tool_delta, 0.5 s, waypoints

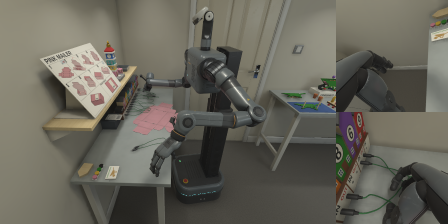R -247 685 1573, -49 87 -7, 29 24 93, 14, tips 17 25 108, 26 67 109, 6 44 75, -13 40 67. L -18 569 514, 0 100 0, 80 0 59, 96, tips 17 13 122, 29 -106 123, 6 -107 125, -18 -107 121. Base. Camera 743, 0 51 86, 100 0 0

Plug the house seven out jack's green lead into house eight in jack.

R406535449502495461501t500500500i500500500m500500499r500500500 L500500500500500500500 B500500500
